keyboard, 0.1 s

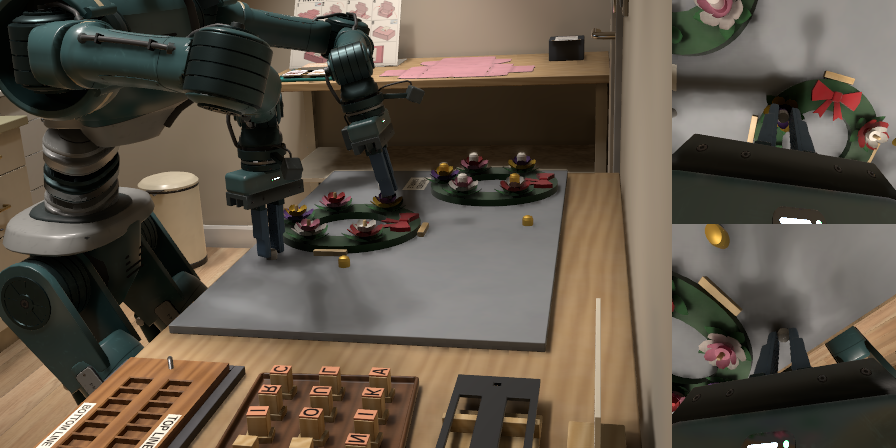R -126 422 1290, -1 100 0, -69 0 -72, 16. L 59 389 1462, 23 97 -6, -24 0 -97, 16. Base. Camera 453, -2 29 96, 100 7 0

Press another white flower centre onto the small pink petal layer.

R> d1 r8 w2 x16 L> z7
